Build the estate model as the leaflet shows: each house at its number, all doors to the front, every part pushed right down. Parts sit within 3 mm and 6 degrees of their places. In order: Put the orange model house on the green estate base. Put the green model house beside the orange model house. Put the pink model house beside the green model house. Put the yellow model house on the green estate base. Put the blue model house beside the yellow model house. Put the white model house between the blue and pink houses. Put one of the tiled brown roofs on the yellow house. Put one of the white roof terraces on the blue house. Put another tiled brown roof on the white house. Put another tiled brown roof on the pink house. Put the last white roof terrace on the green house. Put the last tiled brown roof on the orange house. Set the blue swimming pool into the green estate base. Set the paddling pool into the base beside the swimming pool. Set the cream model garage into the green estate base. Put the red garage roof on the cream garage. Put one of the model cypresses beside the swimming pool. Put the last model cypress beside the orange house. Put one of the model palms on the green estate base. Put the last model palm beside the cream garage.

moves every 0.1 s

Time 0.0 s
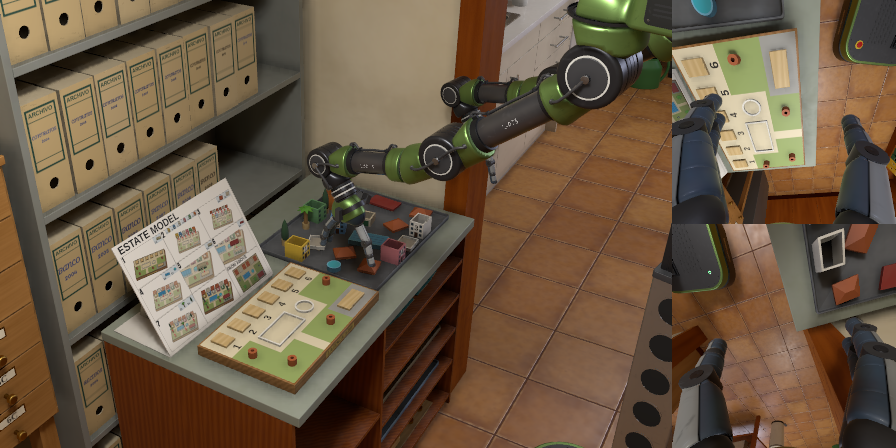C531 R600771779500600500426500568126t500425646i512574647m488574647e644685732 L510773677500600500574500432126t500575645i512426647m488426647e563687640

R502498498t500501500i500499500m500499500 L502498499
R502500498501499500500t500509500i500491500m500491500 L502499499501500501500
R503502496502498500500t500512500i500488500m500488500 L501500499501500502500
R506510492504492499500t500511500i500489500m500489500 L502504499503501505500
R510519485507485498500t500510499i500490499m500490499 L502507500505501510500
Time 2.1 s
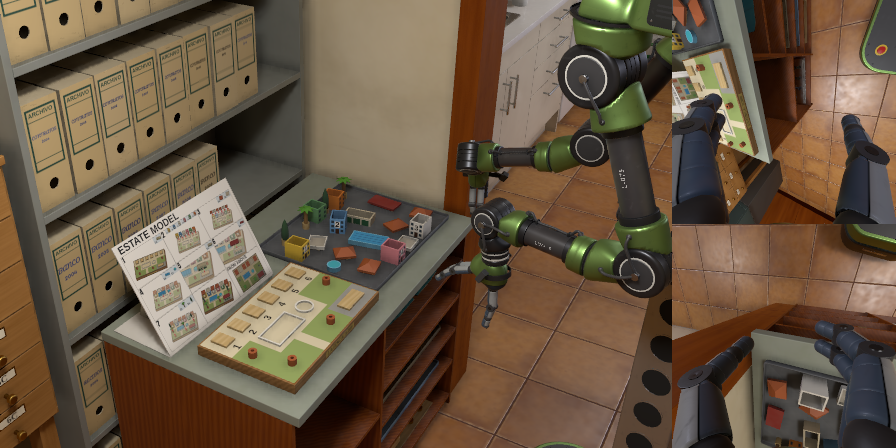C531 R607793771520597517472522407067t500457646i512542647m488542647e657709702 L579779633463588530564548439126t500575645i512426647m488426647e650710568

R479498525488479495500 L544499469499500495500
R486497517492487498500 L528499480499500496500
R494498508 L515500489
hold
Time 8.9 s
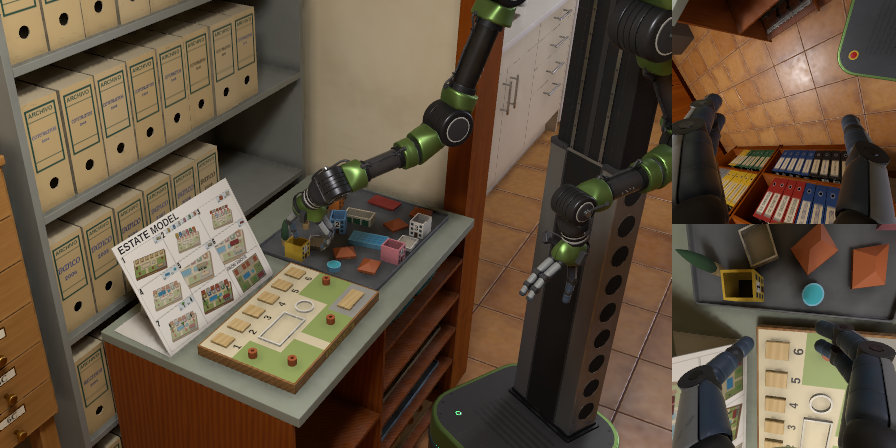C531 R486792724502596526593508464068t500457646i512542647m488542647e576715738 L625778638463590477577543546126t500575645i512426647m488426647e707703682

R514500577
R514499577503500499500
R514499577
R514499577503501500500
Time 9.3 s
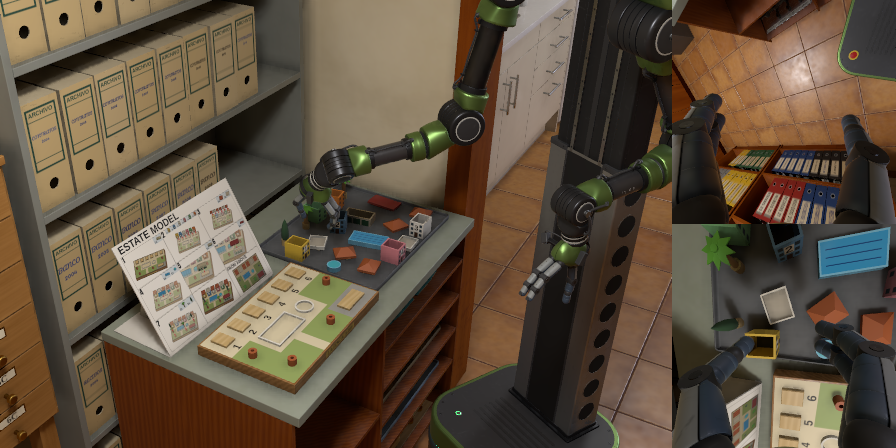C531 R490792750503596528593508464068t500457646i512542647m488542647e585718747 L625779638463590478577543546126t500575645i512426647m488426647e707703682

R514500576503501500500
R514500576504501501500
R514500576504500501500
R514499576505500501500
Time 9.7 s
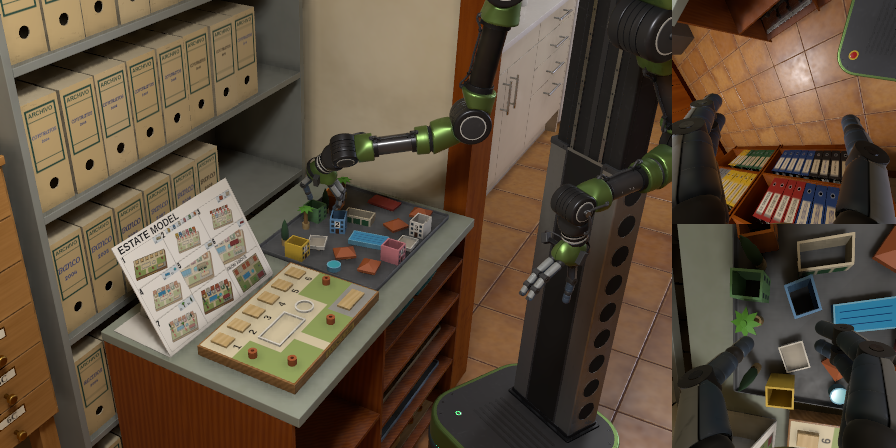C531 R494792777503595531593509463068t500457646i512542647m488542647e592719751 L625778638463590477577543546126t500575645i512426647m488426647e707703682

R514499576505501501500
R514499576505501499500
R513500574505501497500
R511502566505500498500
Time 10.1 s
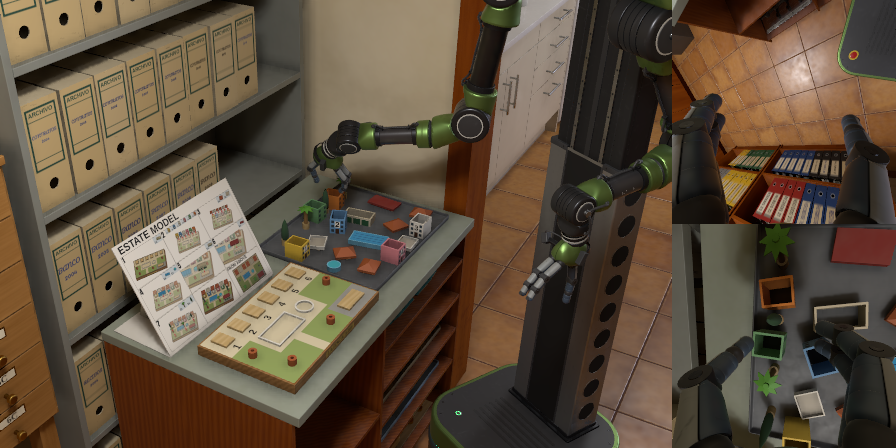C531 R498792803504593536592510463068t500457646i512542647m488542647e592719754 L625778638463590477577543546126t500575645i512426647m488426647e707703682

R509506554505500500500
R507517535502500497500
R503527518499500494500
R500529506498500492500
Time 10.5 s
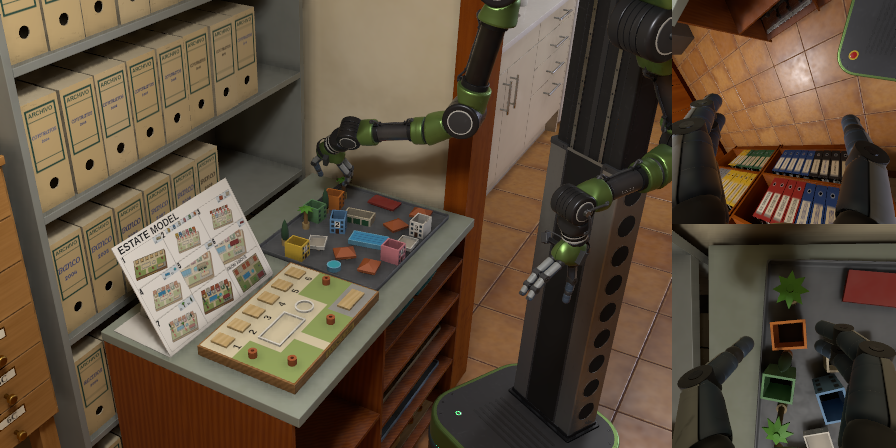C531 R500797817508592538593507463068t500457646i512542647m488542647e587718758 L625778638463590477577543546126t500575645i512426647m488426647e707703682

R500524501498500492500
R500514499498500495500
hold
hold
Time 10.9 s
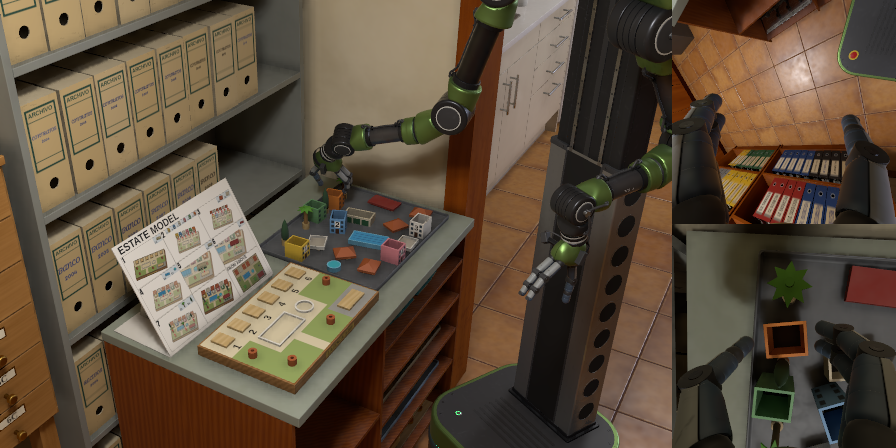C531 R500804818514592536593500463068t500457646i512542647m488542647e581717760 L625778638463590477578543546126t500575645i512426647m488426647e707703682

hold
hold
R501499500
hold
R501500500
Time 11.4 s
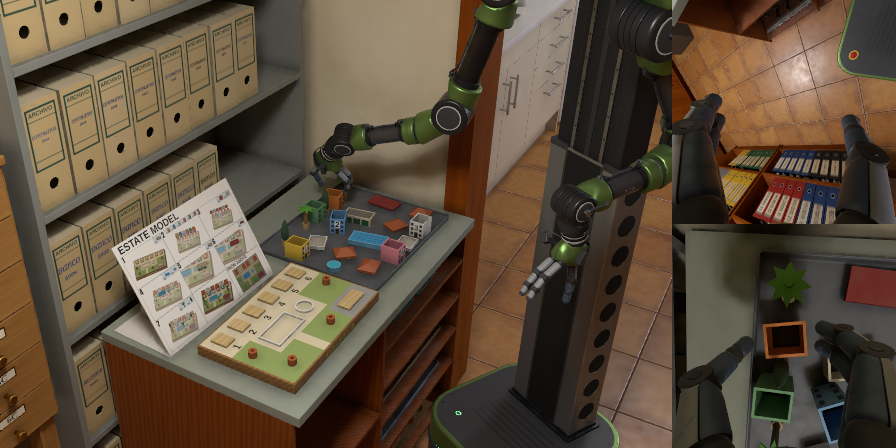C531 R500804818514592536593500463068t500457646i512542647m488542647e581717760 L625778638463590477577543546126t500575645i512426647m488426647e707703682

R502505499
R502515499
R502521499
R501523500
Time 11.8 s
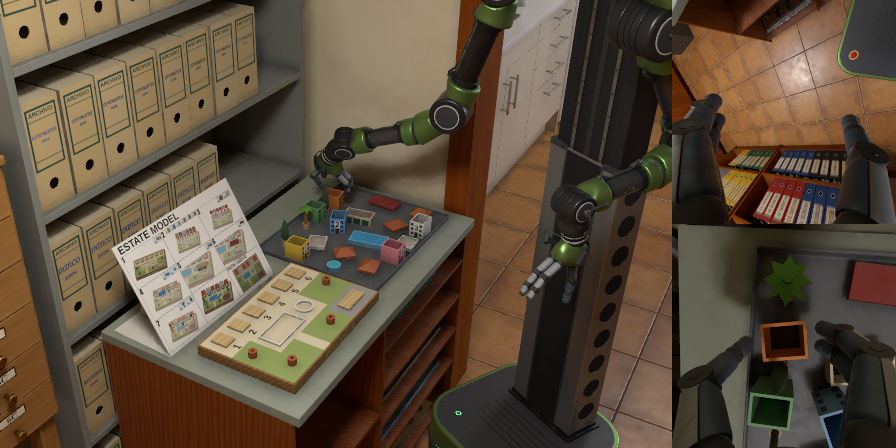C531 R501808817515592536593500463068t500457646i512542647m488542647e579716761 L625778638463590477577543546126t500575645i512426647m488426647e707703682

R500517500
hold
hold
hold
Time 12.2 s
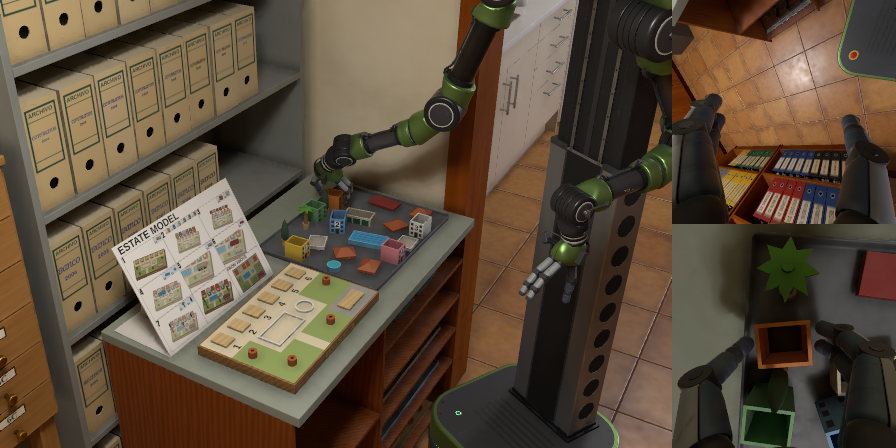C531 R500813818515592536593500463068t500457646i512542647m488542647e576715762 L625778638463590477578543546126t500575645i512426647m488426647e707703682

hold
Rt500508500i500492500m500492500
Rt500502500i500499500m500499500
Rt500506500i500495500m500495500
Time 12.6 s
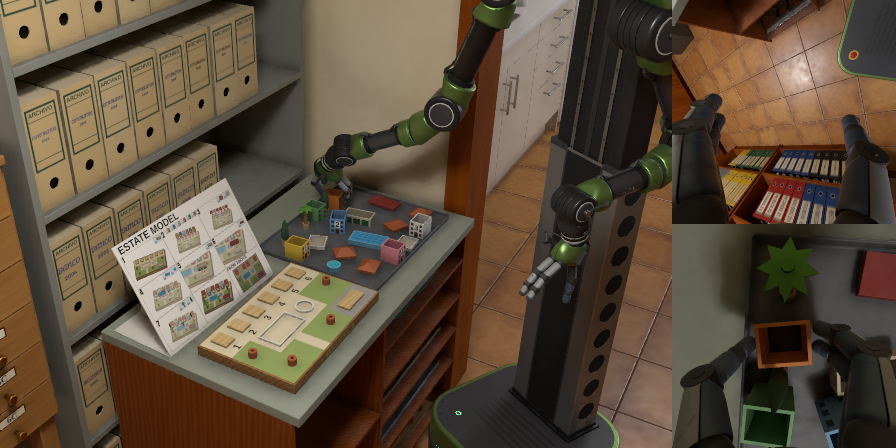C531 R500812818514592536593500463060t500461646i512538647m488538647e576715762 L625778638463590477577543546126t500575645i512426647m488426647e707703682

Rt500505500i500495500m500495500
Ri500495500m500495500
Rt500505500i500495500m500495500
Rt500502500i500498500m500498500
Rt500507498i500495499m500495499
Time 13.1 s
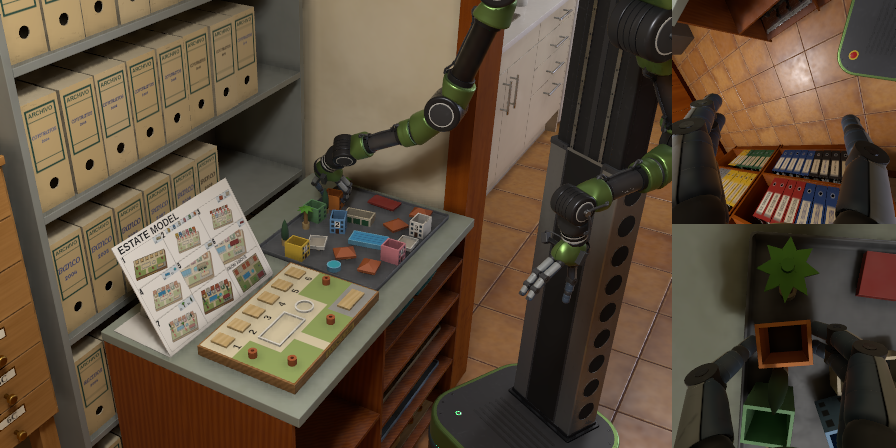C531 R500812818514592536593500463053t500465646i512535647m488535647e576715762 L625778638463590477577543546126t500575645i512426647m488426647e707703682

Rt500512497i500491498m500491498
Rt500514497i500489498m500489498
Rt500514497i500489498m500489498
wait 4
R501499499
hold
hold
hold
R501494499501500502500
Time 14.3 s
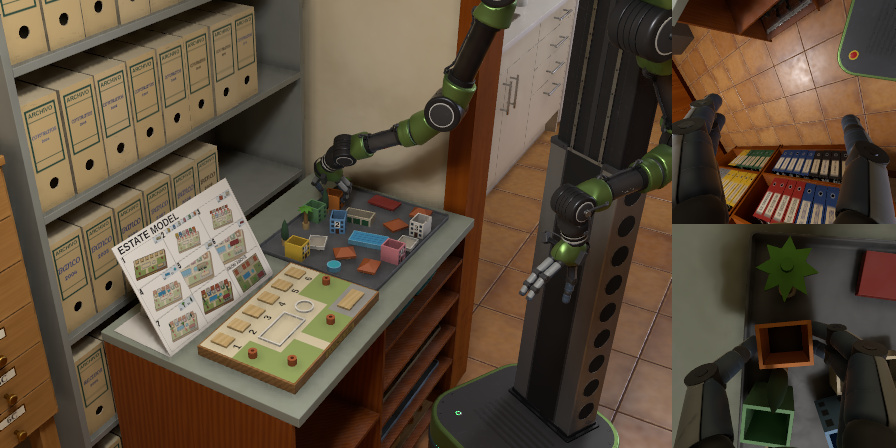C531 R500812817514592536593500463051t500466645i512535647m488534647e576715762 L625778638463590477577543546126t500575645i512426647m488426647e707703682

R501487499502500504500
R501472499502500505500
R502457499503500506500
R502444499504501509500
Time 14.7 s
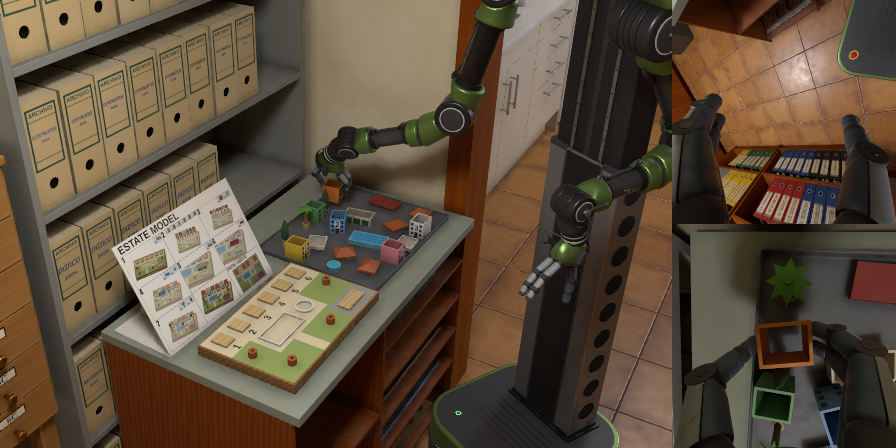C531 R500802817508592539593507463051t500466645i512535647m488534647e583717759 L625778638463590477578543546126t500575645i512426647m488426647e707703682

R502438496504503510500
R499435488501511508500
R494435477498521505500
R489439463494534503500
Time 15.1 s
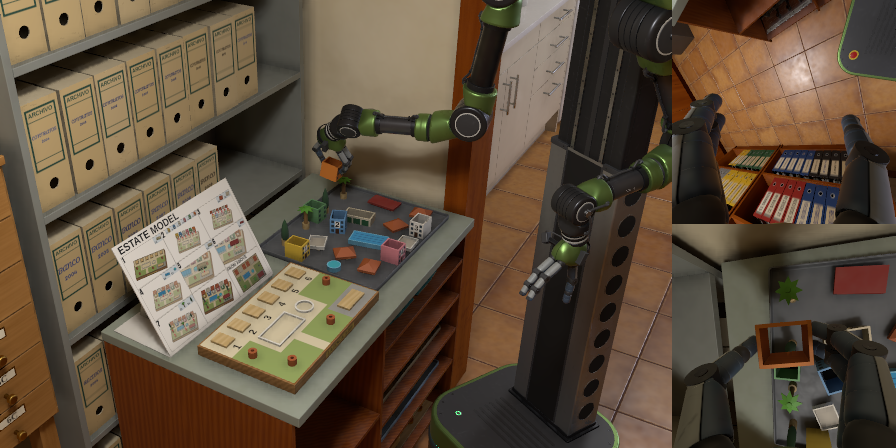C531 R500781812506592538585515450051t500467645i512535647m488534647e592719755 L626778638463590477577543546126t500575645i512426647m488426647e707703682

R486445453492543504500
R484460447490549508500
R485475445489551511500
R485487444488551513500
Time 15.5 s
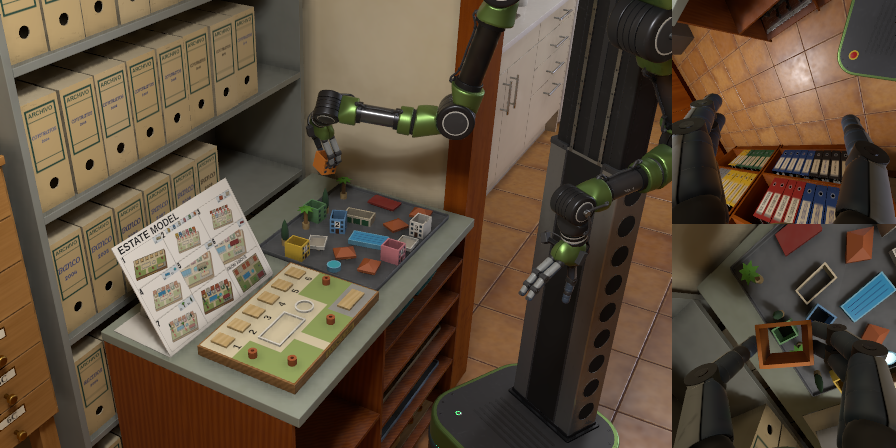C531 R495769794513597520545513411051t500467645i512535647m488534647e582718755 L625779638463590477578543546126t500575645i512426647m488426647e707703682

R486494445486551514500
R487497445484550516500
R487498445482550517500
R488499445480549516500
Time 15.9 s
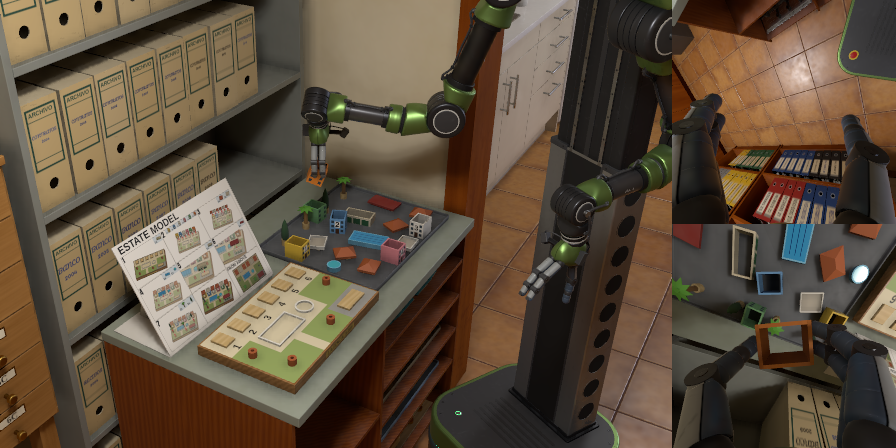C531 R490768775499600497487497401051t500467645i512535647m488534647e575716753 L625778638463590477578543546126t500575645i512426647m488426647e707703682

R488499445478548515500
R488500445475546512500
R487500445474545510500
R487500445472545508500
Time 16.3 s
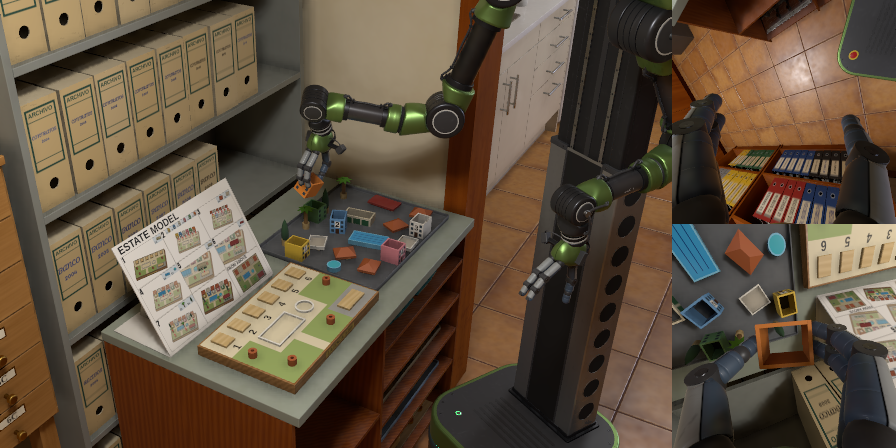C531 R485768756477594476442467426051t500467645i512535647m488534647e574715752 L625778638463590477577543546126t500575645i512426647m488426647e707703682

R488499445471545506500
R488500445471544502500
R488500445470544498500
R487500444470544495500
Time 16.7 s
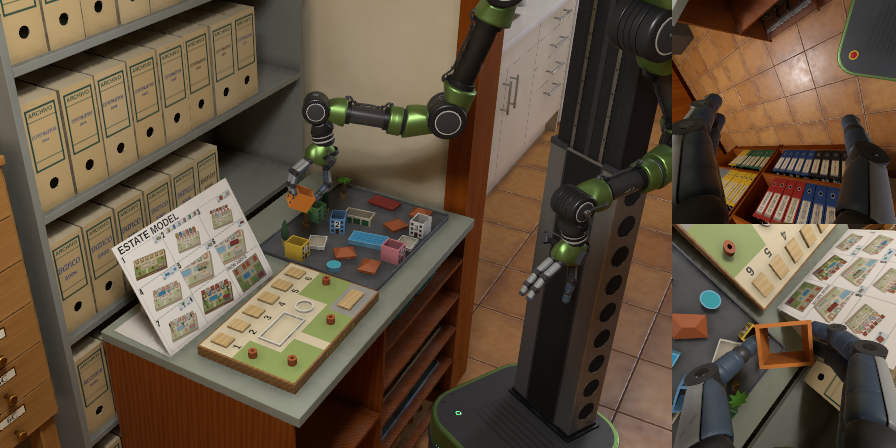C531 R480768736458583463417449478051t500467645i512535647m488534647e575716752 L625778638463590477577543546126t500575645i512426647m488426647e707703682

R487500444471545491500
R488500445474545484500
R488500449477542477500
R490499461484533473500
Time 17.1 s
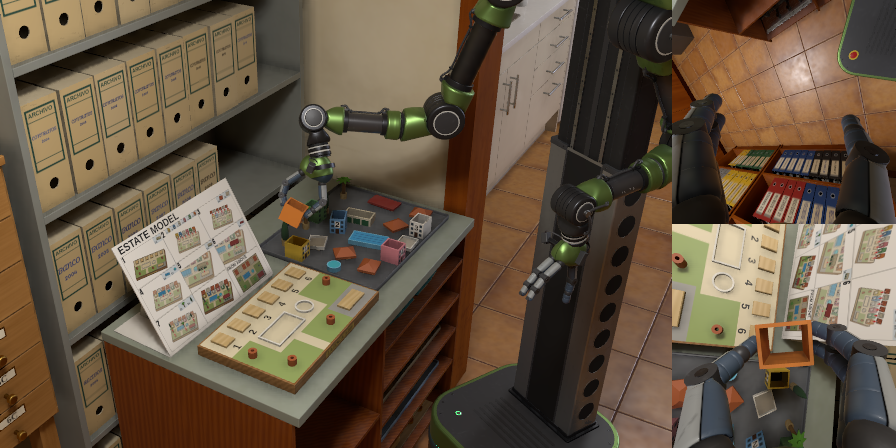C531 R476768718455581463412467535051t500467645i512535647m488534647e573715750 L625778638463590477577543546126t500575645i512426647m488426647e707703682

R493499474491523473500
R496498487497512476500
R498498494500505479500
R499498499500502484500
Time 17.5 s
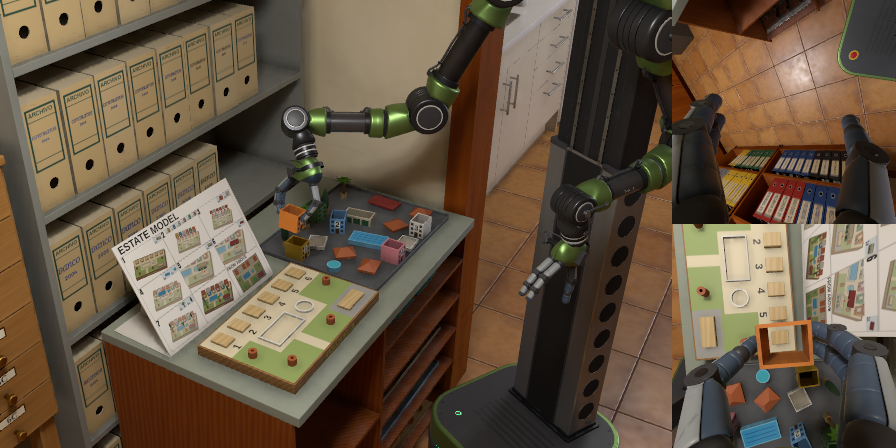C531 R474768713473590466413493549051t500467645i512535647m488534647e562710748 L625779638463590477578543546126t500575645i512426647m488426647e707703682

R500499500500501488500
R501499501500500493500
hold
hold
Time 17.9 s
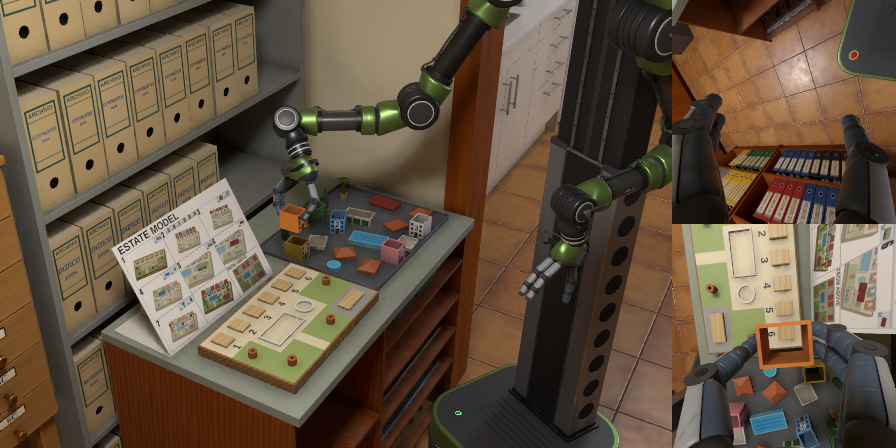C531 R475768713481592466413500550051t500467645i512535647m488534647e556707748 L625778638463590477577543546126t500575645i512426647m488426647e707703682

hold
hold
R501503500e499503499 L501503500e500504500
R501509500e499509500 L501510500e500510500
R501517500e499517500 L501518500e500518500
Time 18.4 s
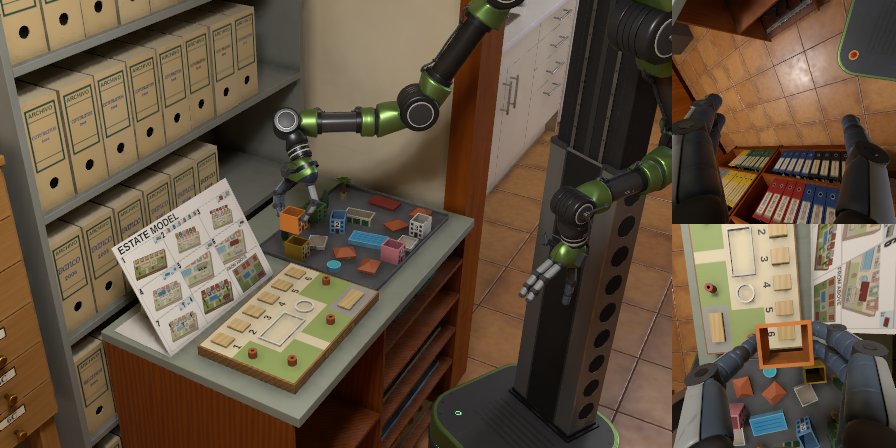C531 R475770713481592466413500550051t500467645i512535647m488534647e556708748 L625781638463590477578543546126t500575645i512426647m488426647e707704682

R501524500e499523500 L501525500e499524500
R501531500e499525500 L501531500e499527499
R501530500e499526500 L501531500e499527499
R501527500e500526500 L501528500e500526500
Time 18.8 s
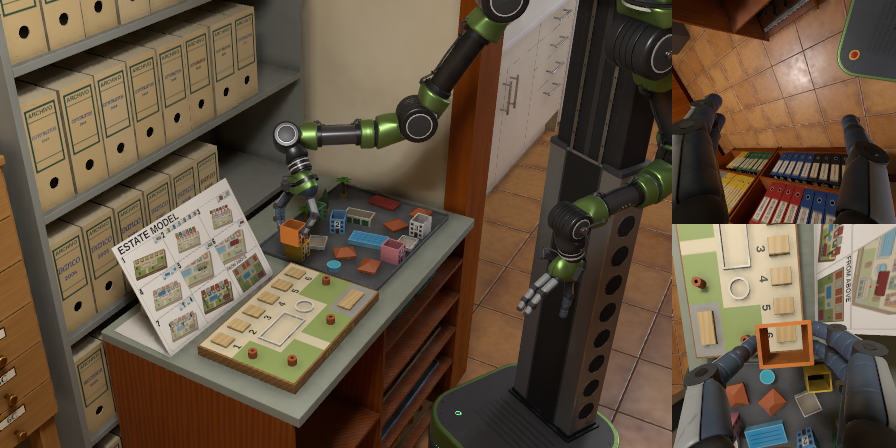C531 R474780713481592466413500550051t500467645i512535647m488534647e555716748 L625791638463590477577543546126t500575645i512426647m488426647e707712682

R501525500e500526500 L501526500e500526500
R501525500e500526500 L502525500e500526500
R501525500e500526500 L502525500e500526500
R501524500e500526500 L501525500e500526500
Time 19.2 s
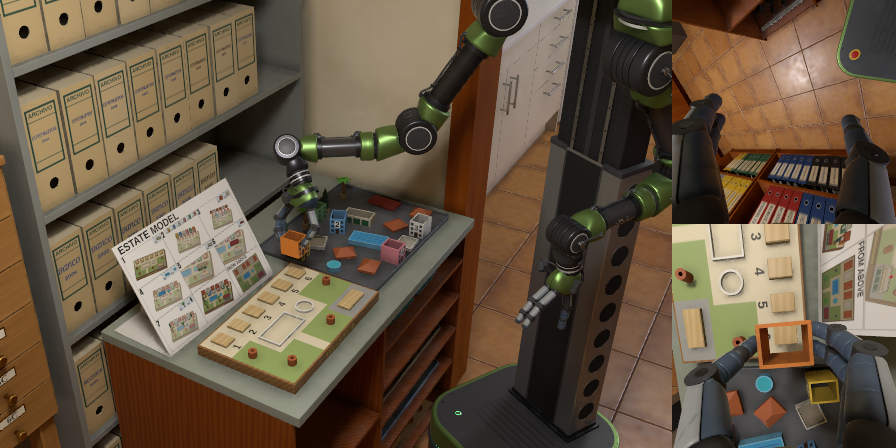C531 R474789713481592466413500550051t500467645i512535647m488534647e555725748 L625799638463590477578543546126t500575645i512426647m488426647e707721682

R501524500e500526500 L501526500e500526500
R501524500e500526500 L501525500e500526500
R501525500e500526500 L501526500e500526500
R501524500e500526500 L501525500e500526500
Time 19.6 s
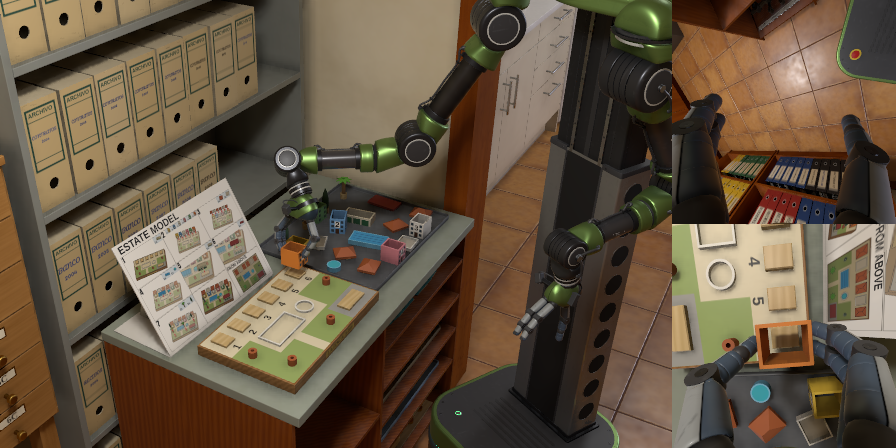C531 R474798713481592466413500550051t500467645i512535647m488534647e555734748 L625808638463590477577543546126t500575645i512426647m488426647e707730682

R501520500e500526500 L501521500e501526500
R501513500e501522500 L501514500e501521500
hold
hold
